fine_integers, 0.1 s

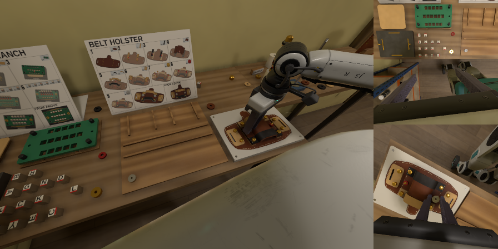R 318 -381 56, 0 0 -100, -20 98 0, 27. L 300 310 314, 0 0 -100, 0 -100 0, 128. Base. Head -25 52. Camera 138 -32 473, 56 -26 -79, -43 -90 0
31823,-38102,5601,3112,-31229,33,2666,29967,30965,31428,31408,28,20,12800,0,0,0,-4427,9055

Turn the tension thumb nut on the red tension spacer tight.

31883,-38120,5511,3100,-31254,7,0,29993,30941,31434,31412,28,15,12800,13,0,2,-4406,9041
